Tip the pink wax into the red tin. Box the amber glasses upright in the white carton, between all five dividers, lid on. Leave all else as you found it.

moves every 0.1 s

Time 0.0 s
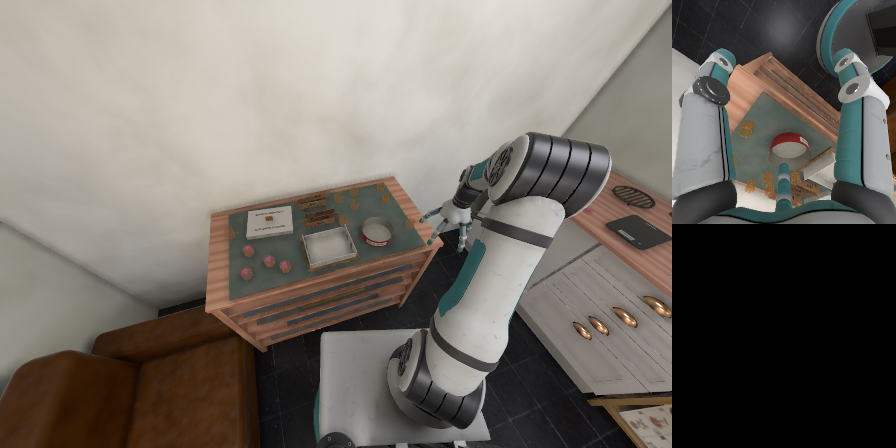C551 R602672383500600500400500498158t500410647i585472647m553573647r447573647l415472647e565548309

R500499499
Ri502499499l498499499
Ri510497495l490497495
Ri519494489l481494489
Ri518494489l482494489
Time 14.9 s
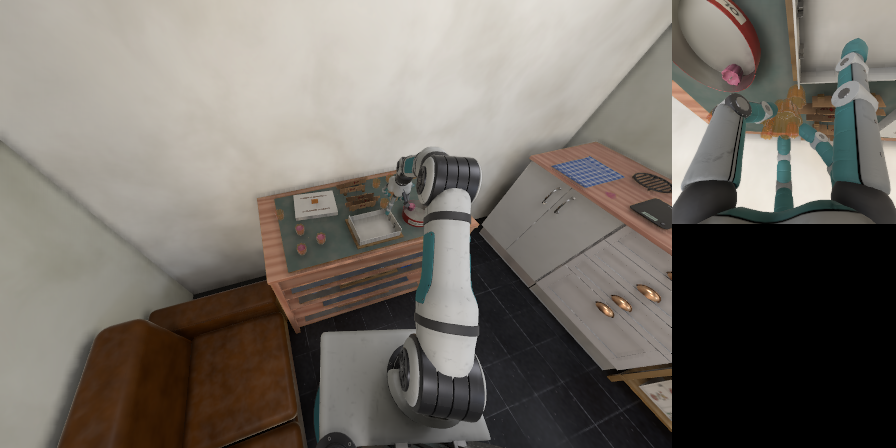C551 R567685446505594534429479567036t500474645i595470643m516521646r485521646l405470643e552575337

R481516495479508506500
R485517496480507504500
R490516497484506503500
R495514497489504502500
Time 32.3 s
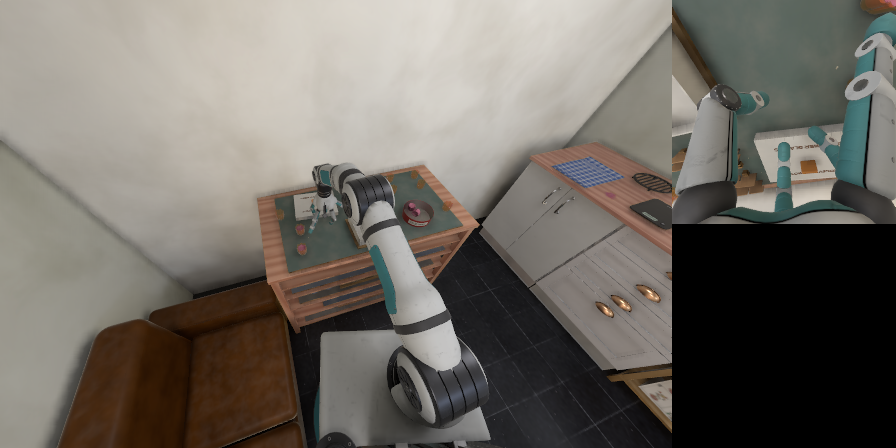C551 R482699424500600500437500577066t500459647i610464632m524533647r476533646l387463629e513589339

R452499488500488501500i504499496
R453499488500488500500
R457502488500489500500i503499497
R463505490500491501500
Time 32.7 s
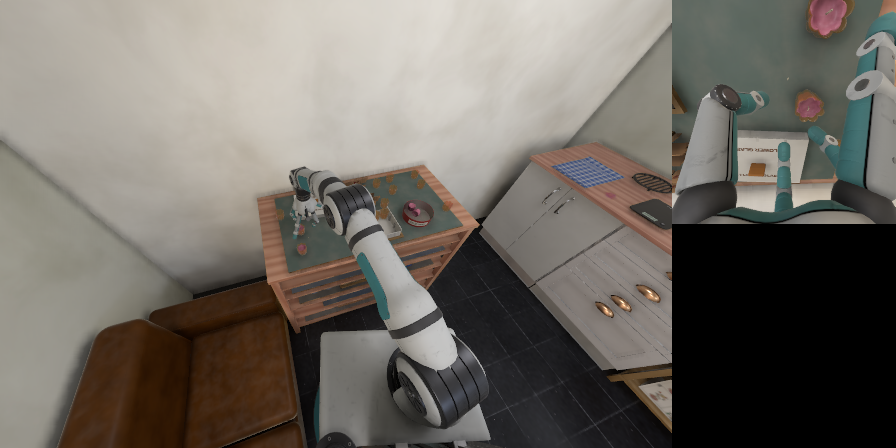C551 R461700420500600500424500565066t500459647i611464631m524533647r476533646l387463629e503594337

R477508493500494501500
R489508496500497501500
R497504498
hold
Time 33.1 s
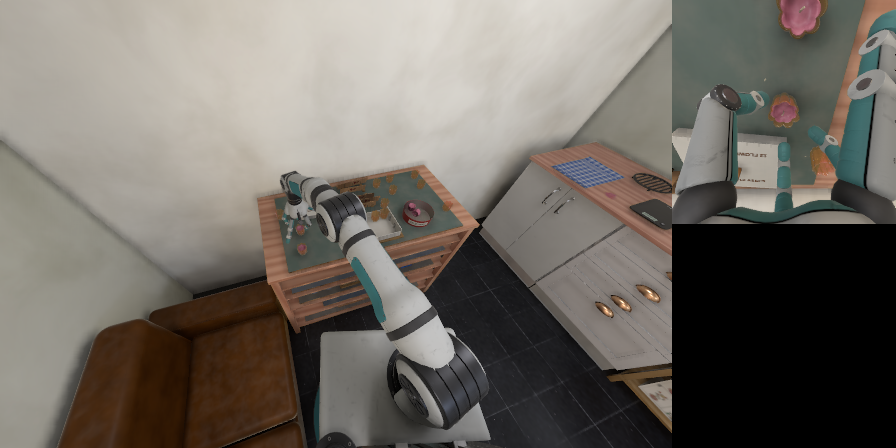C551 R454703418499600500420500560066t500459647i611464630m524533647r476533646l387463629e500599336

R502499499
hold
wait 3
R503499499
hold
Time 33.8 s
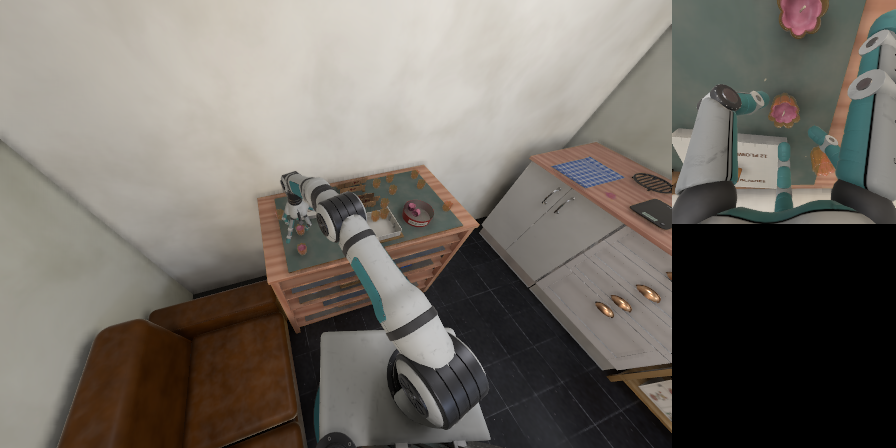C551 R454704418499600500420500560066t500459647i612464630m524533647r476533646l387463629e500599336

hold
hold
R500503498500500499500t500504500i501500499m498497500r502497500
R500508498t500508500m496494500r504495500
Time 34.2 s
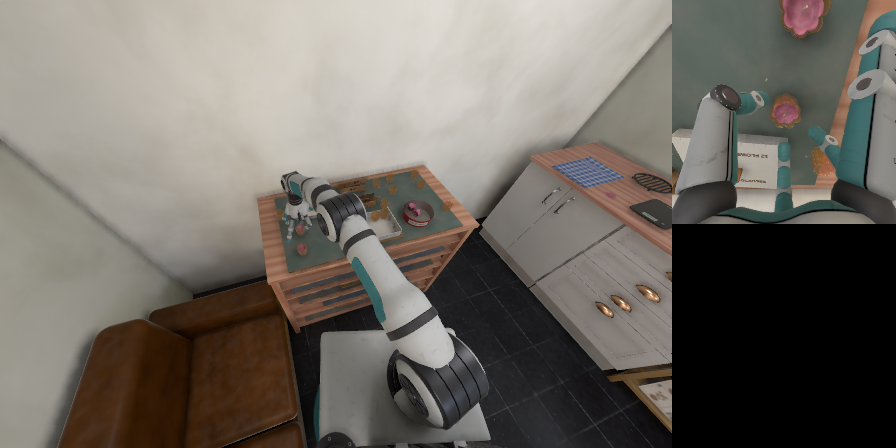C551 R454704418500600500420500560065t500460647i611464631m524533647r476533646l387463629e500600336

R501510498t500510500m494492500r506492500
R501508499501500500500t500511500i502499498m493491500r506491500
R501506498t500511500m493491500r507490500
R501504498t500506500m494492500r506491500
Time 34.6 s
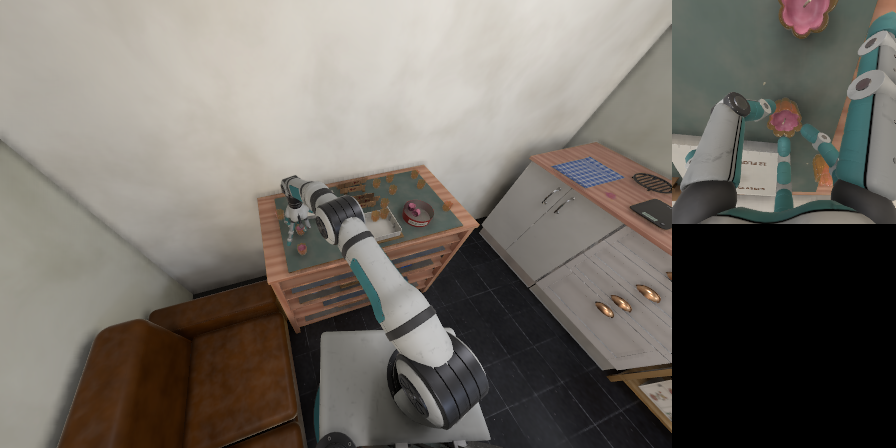C551 R454708418500600500420500560041t500472647i611464631m517524647r483524647l387463629e499602337

Rt500506500m499498500r503496500
R502501499t500506496i501500499m497496497r503496497l501500501
R502502498t500513494i497501502m494492495r506493495l504501503
Rt500514492i494502505m492489494r507490494l507502506
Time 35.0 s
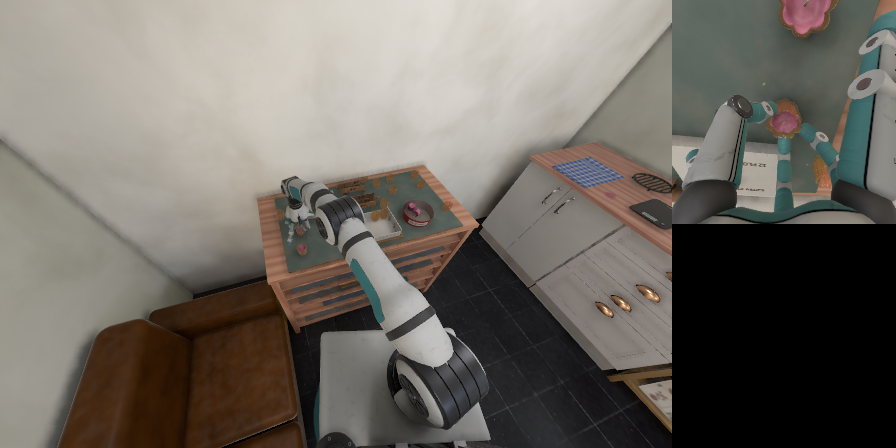C551 R454709418500600500420500560038t500474647i611464631m516522647r484522647l388463630e499603337

Rt500515493i493502506m492489494r508489494
R502499499t500515492i495502504m491488493l506502505
R503493499501499501500i497501502r508488493l506502505
R505485499503499502500l506502505
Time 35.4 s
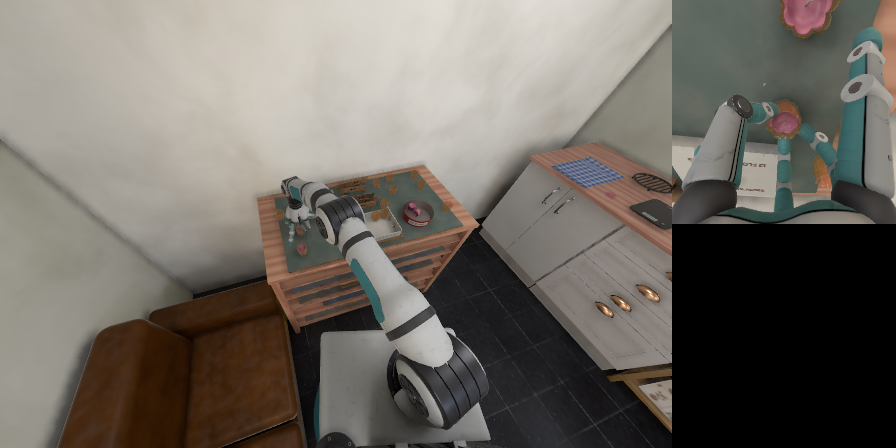C551 R455709418500600501419499559036t500475646i602467639m516522646r484522646l396466637e500601336

R507470500507498504500i497501502m492488494l506502504
R512460500510498505500i496501503l504501503
R523458503512497505500
R535464506514496505500l502501501
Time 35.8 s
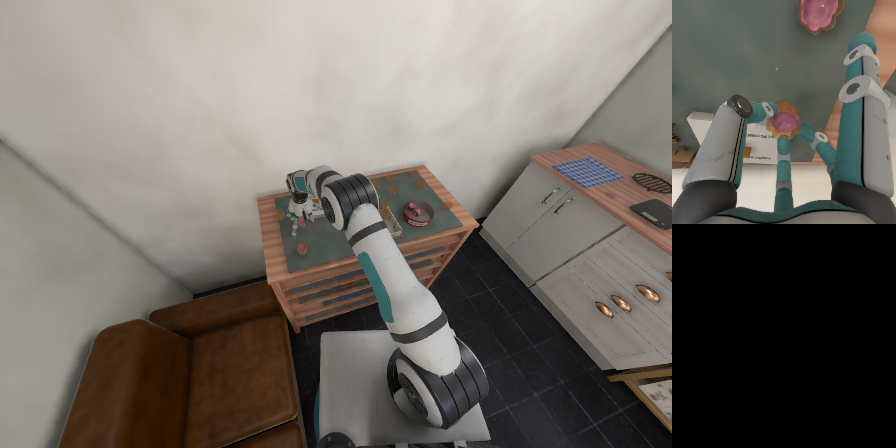C551 R460694419493599515418486555036t500475646i599468641m516522646r484521646l401467640e505580332

R545475509514497504500i501500499l500501500
R550485510514497503500
R552491511514497501500r509489494l502500501
R552493511514498500500
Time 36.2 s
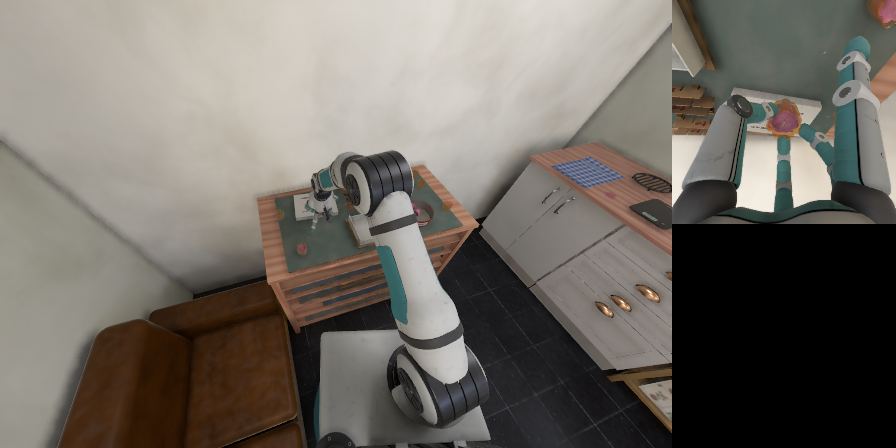C551 R481686425487593536416471546036t500475646i596469643m516522646r484521646l402468641e517565327

R552494511515498499500
R550495510514498498500
R540496508511499498500r508489494l502501501
R529496506508500499500
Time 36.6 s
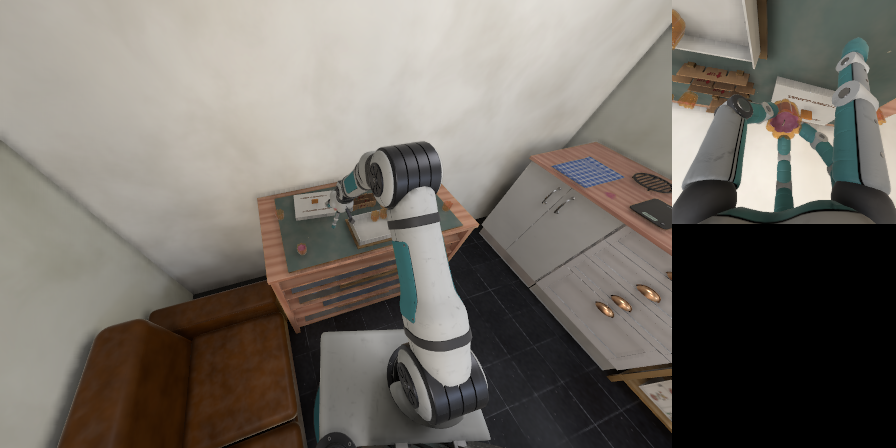C551 R501684430488584553415464537036t500475646i595469643m516522646r484522646l404469642e526560326

R524497505507500498500
R524497505506499498500l502501501
R525497505507500498500
R532496506509500497500
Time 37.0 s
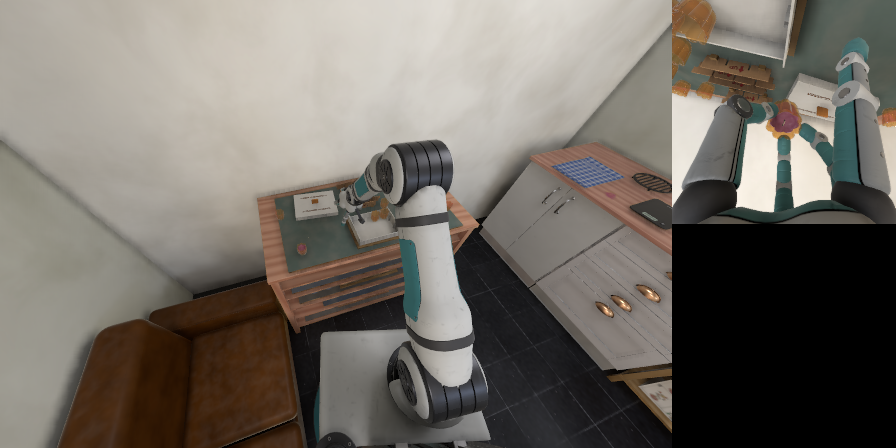C551 R511683433489578561413462533036t500475646i595469643m516522646r484522646l407470644e530559326

R536496507510501496500l502501501
R540495508511501495500
R546495510512500494500
R551495511514501492500
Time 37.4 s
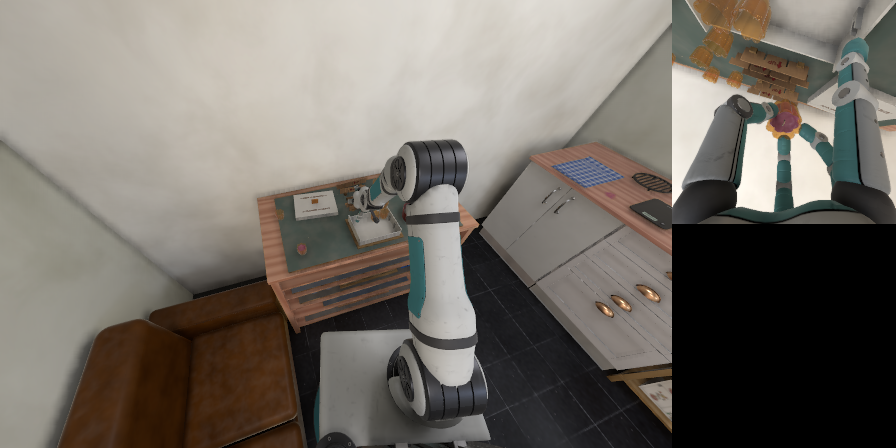C551 R529681437495568573411464527036t500475646i595469643m516522646r484522646l408470644e537559327

R552496511514501491500
R552496511514502491500l502500500
R552495512514502490500
R551495511513503490500
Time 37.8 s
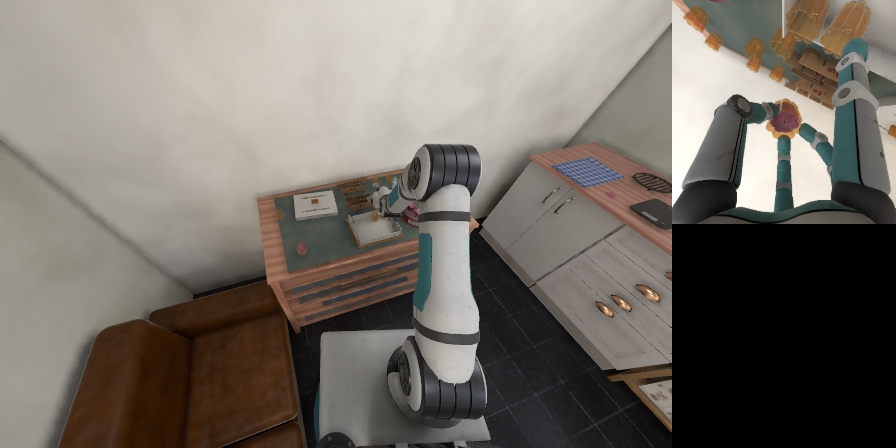C551 R552679443505551586406473522036t500475646i595469643m516522646r484522646l410471645e545564330

R551495512513503489500
R551495512513504488500
R551495512512504488500
R551495511512504488500
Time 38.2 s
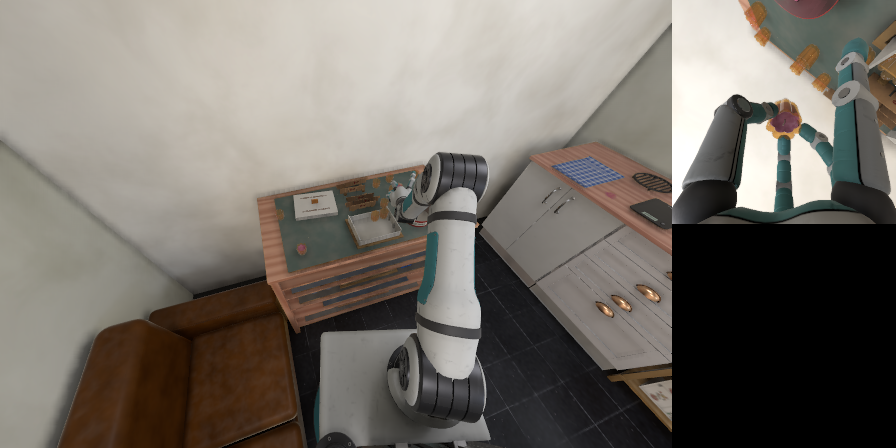C551 R575677449517532593404485523036t500475646i595469643m516522646r484522646l411471644e554572335

R552496511512505488500
R551497512512505487500
R549499512514505486500
R542502510517505485500
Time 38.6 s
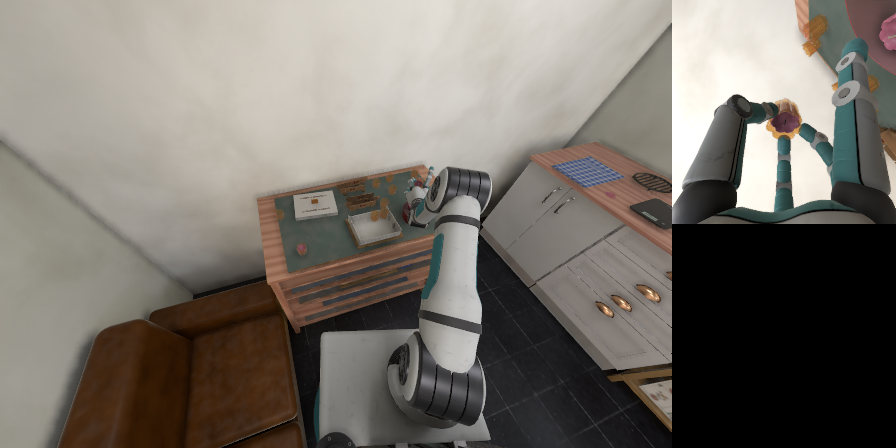C551 R598675455528509596404500528036t500475646i595469643m516522646r484522646l411471644e564585339

R531507507519504485500
R518511504519503486500
R507513501518502488500
R501511499515502491500
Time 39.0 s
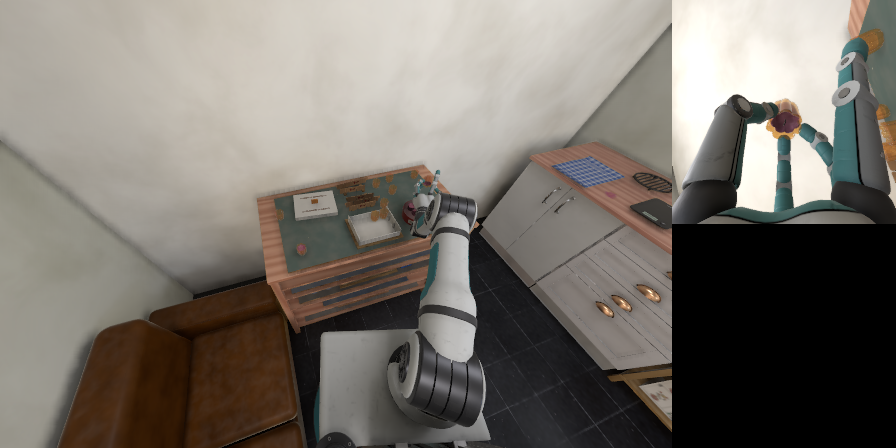C551 R607678457531481593406511534036t500475646i595469643m516522646r484522646l411471644e569609344

R499508498510501494500
R499503498506500497500
R499500499503500499500
hold
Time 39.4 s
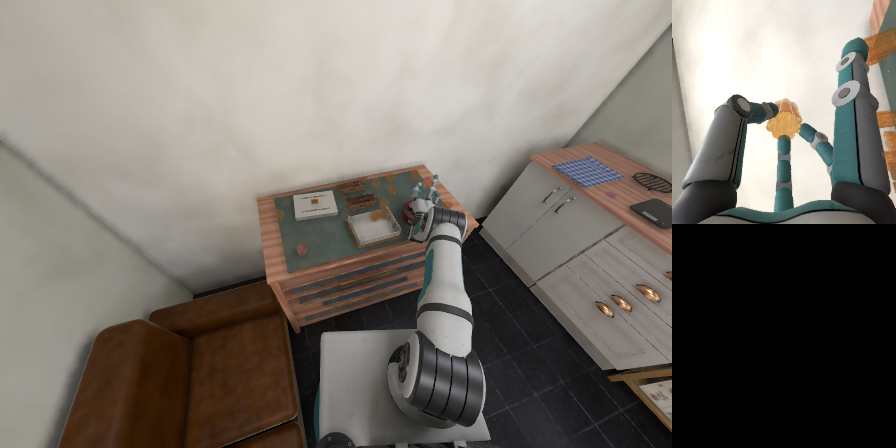C551 R607681457530466589408514536036t500475646i595469643m516522646r484522646l411471644e569620344

hold
R500499499
hold
hold
R499499498
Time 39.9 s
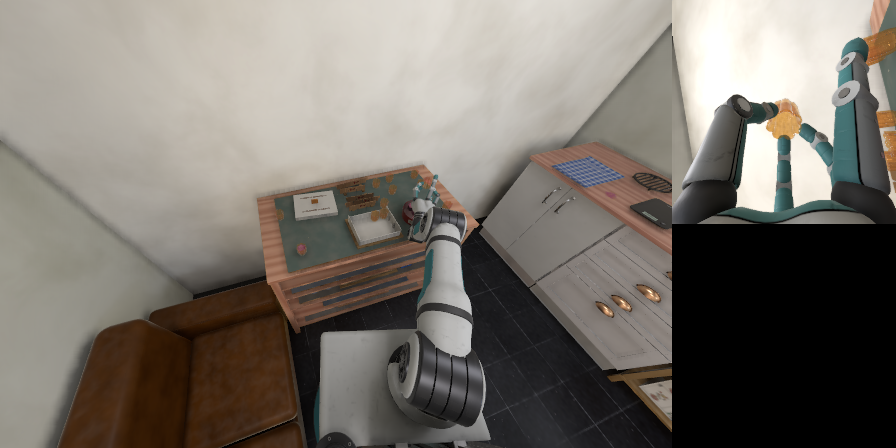C551 R607681457530466589408514536036t500475646i595469643m516522646r484522646l411471644e569620345

hold
hold
hold
R500496499498499503500m491489494l501501501
R499493499496498506500
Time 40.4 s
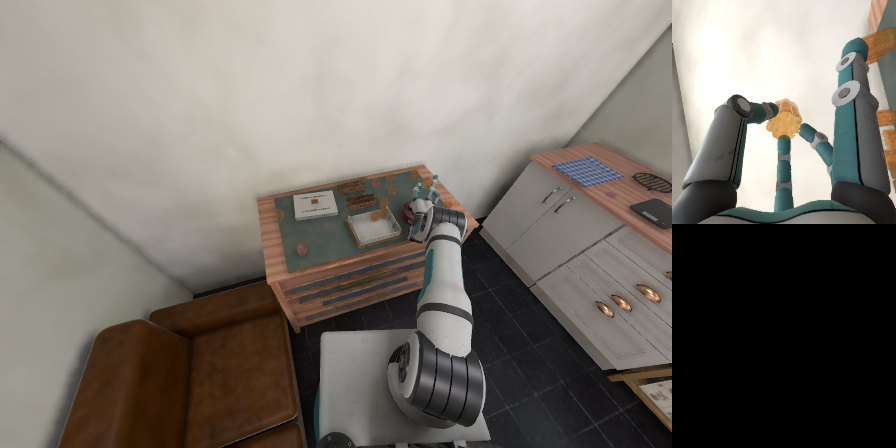C551 R607681457530467590407512536036t500475646i595469643m516522646r484522646l411471645e569618344

R499489498492498511500
R498487497488497515500
R495484495485497518500
R492486492484498521500
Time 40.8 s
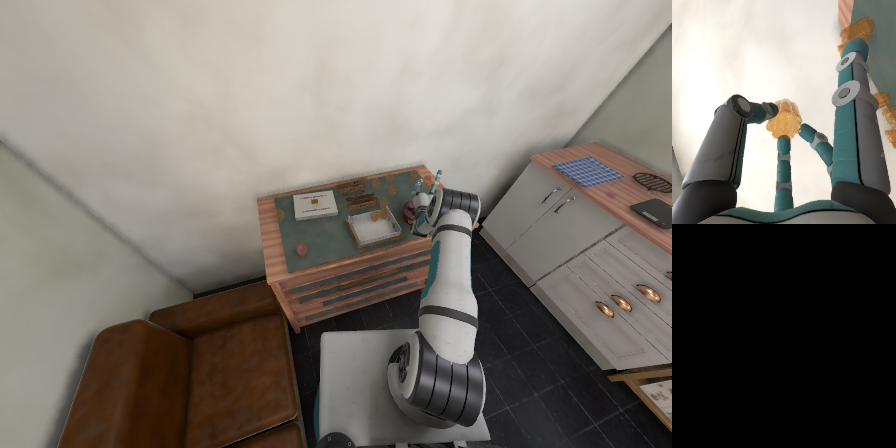C551 R606677456531490594405498531036t500475646i595469643m515522646r484522646l411471645e568598342

R486489488484499522500
R481493483483500522500
R476496479483500522500
R472498476483501522500
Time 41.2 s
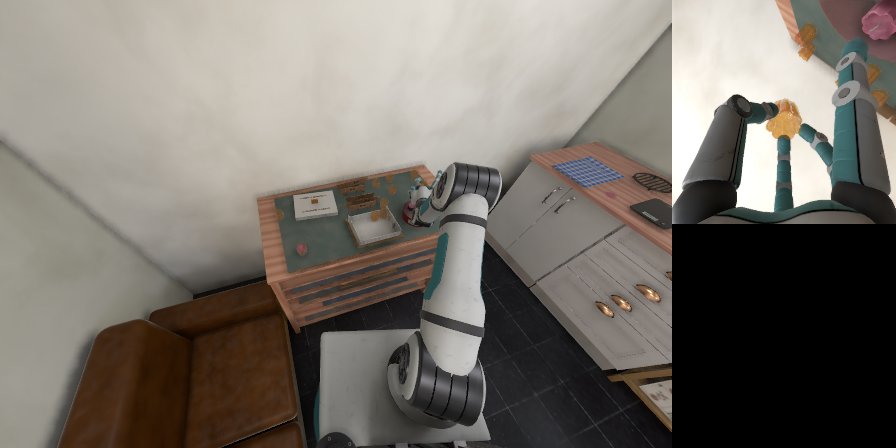C551 R597675449528524593410473534036t500475646i595469643m515522646r484522646l411471645e563576335

R470499475483503522500
R470499475483504522500
R470500476483505521500
R471501476482506520500
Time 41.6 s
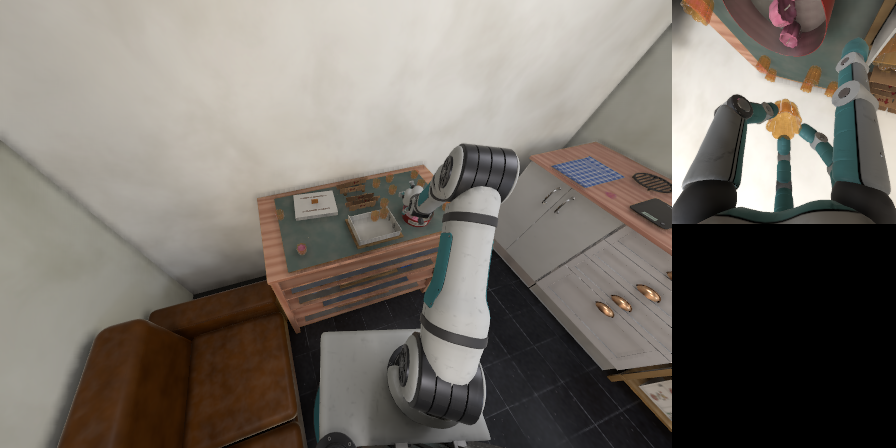C551 R584676438520554581425456549036t500475646i595469643m515522646r484522646l411471645e557561326

R472503477481507518500
R474505480481508517500
R480506485485507514500
R487505489488506509500
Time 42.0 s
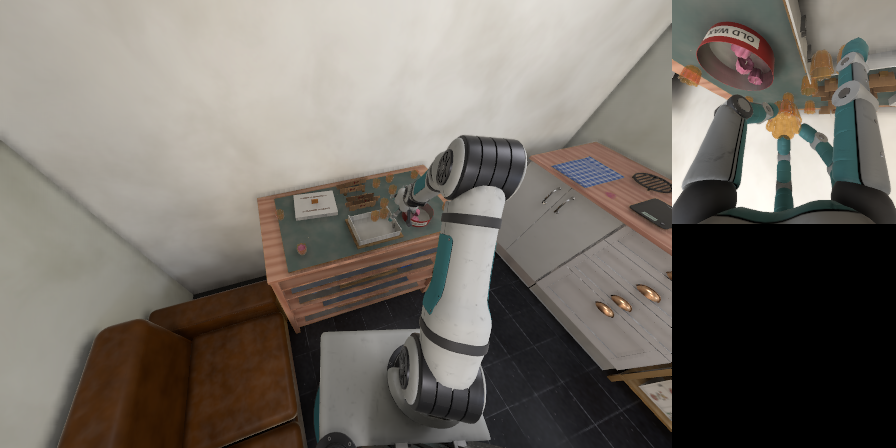C551 R572679429512578562443454568036t500475646i595469643m515522646r484522646l411471645e553555322

R489505491489506507500
R488506491489506507500
R483509487486508508500
R479512484482511510500t500514493m492488493r510489493
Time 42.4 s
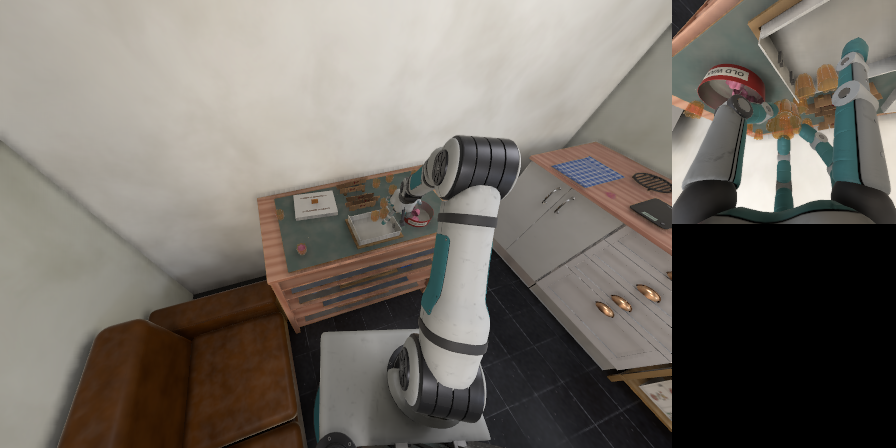C551 R566683423508589545456462582036t500475646i595469643m515522646r484522646l411471645e550556323

R478513483479513510500
R478514483479514508500
R481516484480513506500
R485517488482511504500
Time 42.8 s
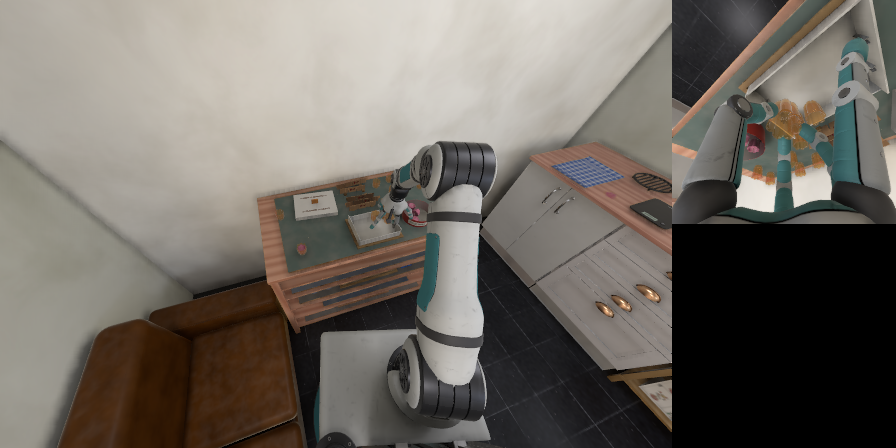C551 R557689416503598518476483596036t500475646i595469643m516522646r485522646l411471645e548562329

R492516493487509502500
R498512497492506501500
R500506498496502501500
hold
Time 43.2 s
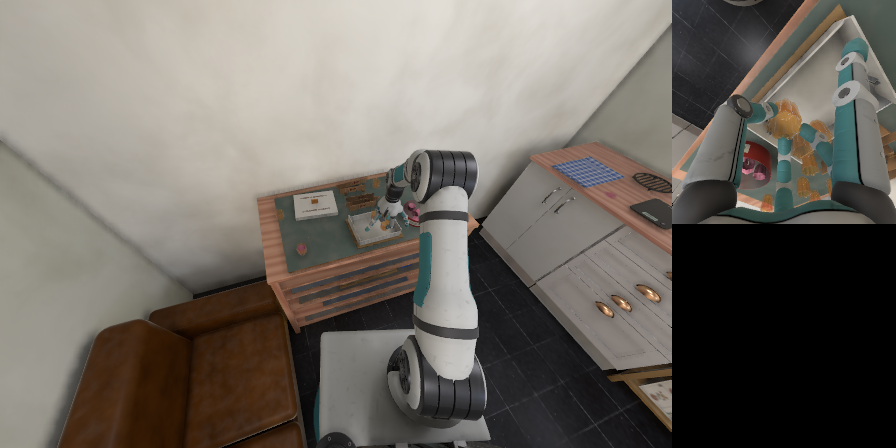C551 R554696413500600500488500599036t500475646i595469643m516522646r485522646l411471645e547569334

hold
R501499499
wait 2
R501499500
Rm491489494r508489494
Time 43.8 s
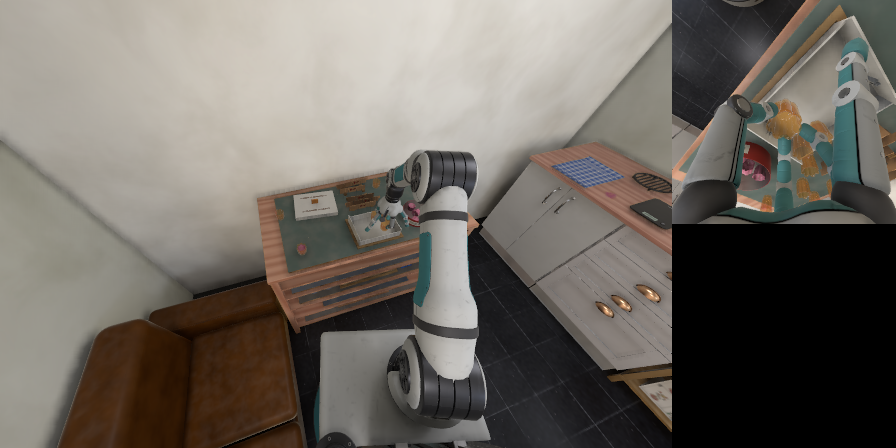C551 R554696414500600500487500599036t500475646i595469643m516522646r485522646l411471645e547569334

hold
R501499499
hold
hold
R501506500
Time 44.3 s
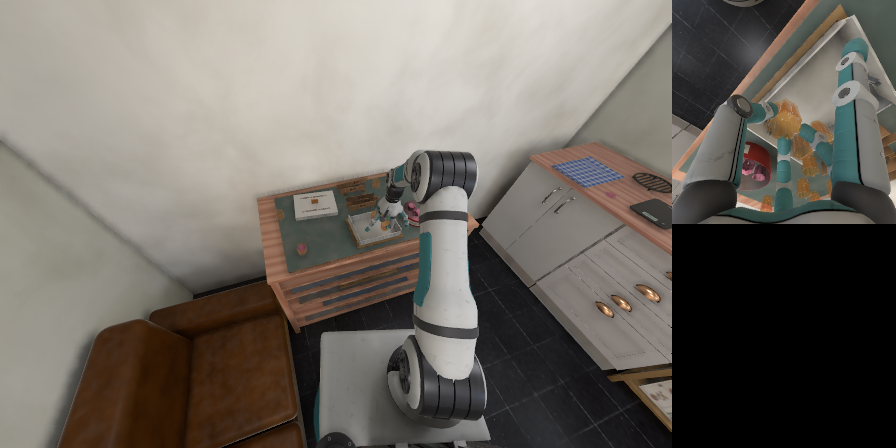C551 R554696414500600500487500599036t500475646i595469643m516522646r484522646l411471645e547569334

R501514500500501500500
R500521500
R500525500
R500521499
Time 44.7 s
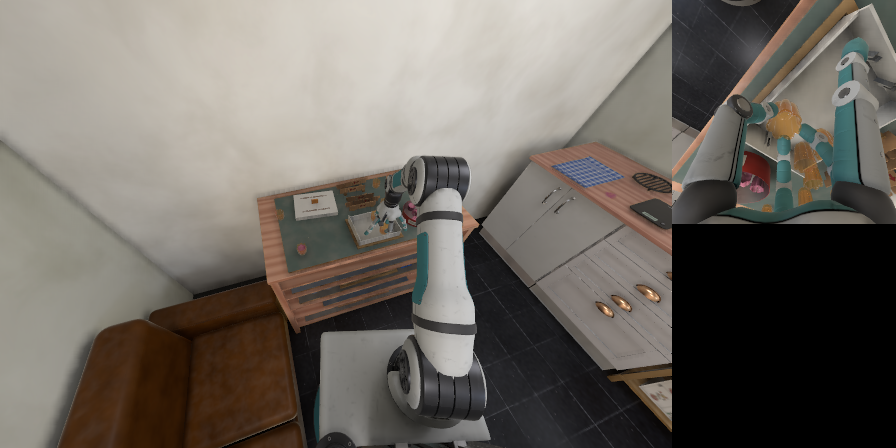C551 R554705414500600500488500599036t500475646i595469643m516522646r484522646l411471645e548575337

R501514499
R501506498
hold
hold
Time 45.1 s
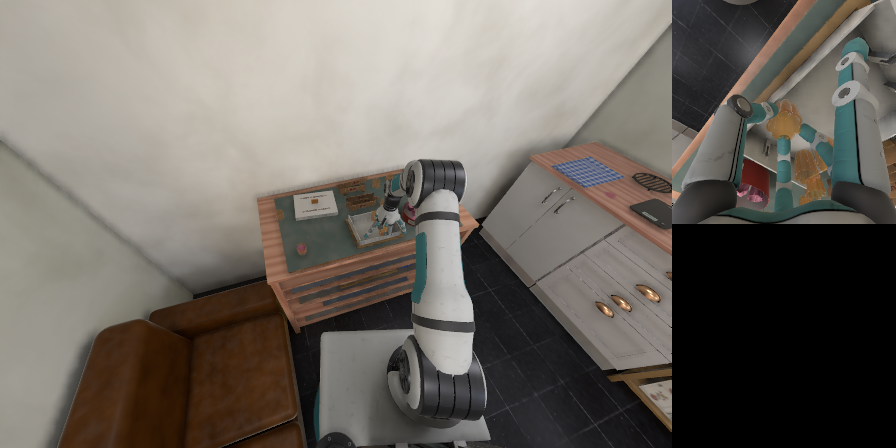C551 R554709414500600500488500599036t500475646i595469643m515522646r484522646l411471645e548577339

hold
R501501499t500507497i502499499m496494497r505494497
Rt500501500i501500500m500499500r500499500
Rt500499500m500501500r500501500
R500500499m500501500r499501500
Rt500499500m500501500
R501498499t500498500i502499499m501501500r499501500l498499499
R501493498t500493500i505498497m503504500r497504500l494498497
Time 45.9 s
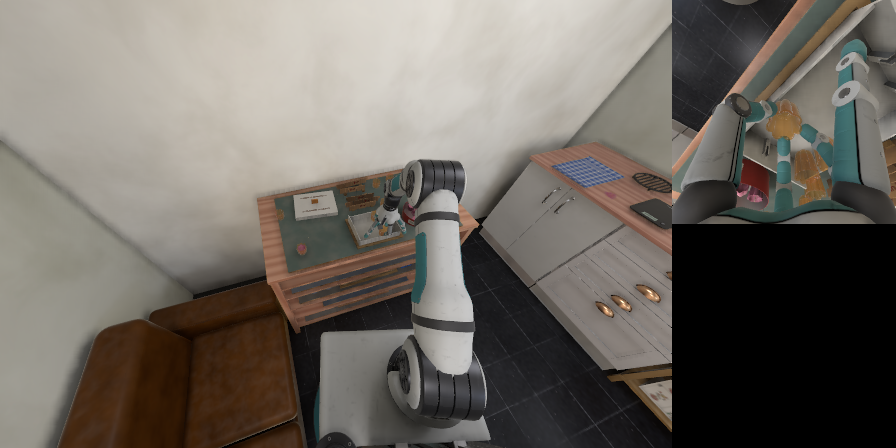C551 R554709414500600500488500599040t500473646i594470644m517524646r483523646l411471645e548577339

R499487498t500489500i510496493m506507500r495507500l485495492
R488479496500497501500t500488500i512496491m507509500r493509500l484495490
R476476492500494501500i509497493r495507500l487496491
R463483489500491500500i505499496l494498495
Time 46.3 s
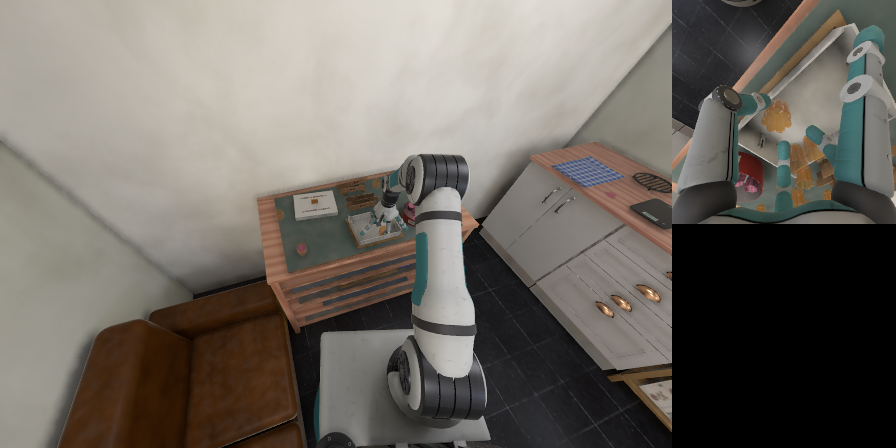C551 R548701412500600500484500599062t500460646i604466637m523532646r477531646l396467637e545571335

R454493487500489500500i508497493l495498495
R450498486500488500500i508497493
R450499486500488500500
R450499486500488500500
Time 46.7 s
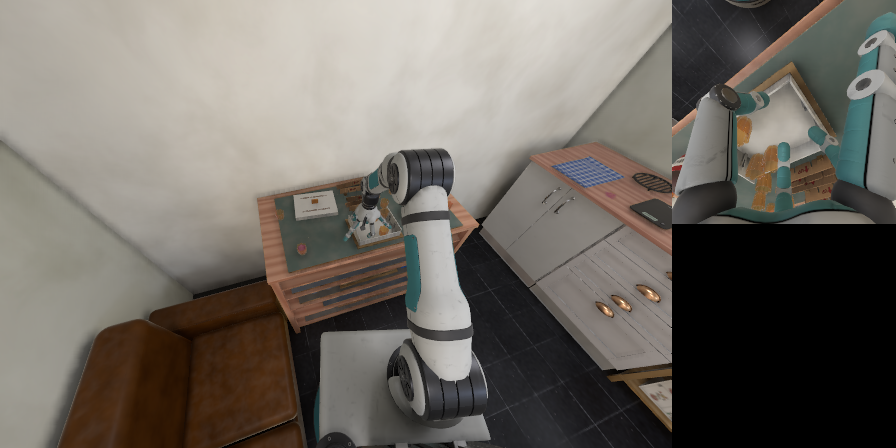C551 R530699408500600500469500595066t500459646i610464632m524533646r476533646l396466636e534567332

R450498486500488501500
R451499486500487501500i501500499
R451499486500488500500
R451499486500488500500
